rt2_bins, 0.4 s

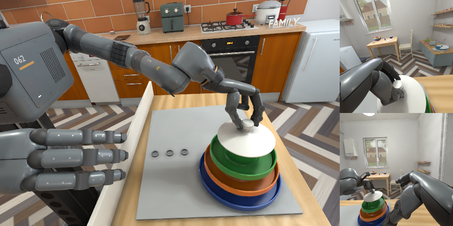R 427 -356 348, 54 54 -64, 84 -37 40, 96, tips 17 -13 122, 29 106 123, 6 107 125, -18 107 121. L 737 -177 225, 19 -41 -89, -96 -25 -9, 22, tips 16 -22 123, 25 -62 124, 6 -60 124, -14 -43 56. Camera 565 -531 531, -7 81 -59, 99 1 -10

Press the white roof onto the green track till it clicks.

0 128 128 128 128 128 128 0 128 128 128 128 128 128 128 128 128 128 128 128 128 128 104 128 128 128 235 128 128 128 128 128 128 128 128 128 128 128 128
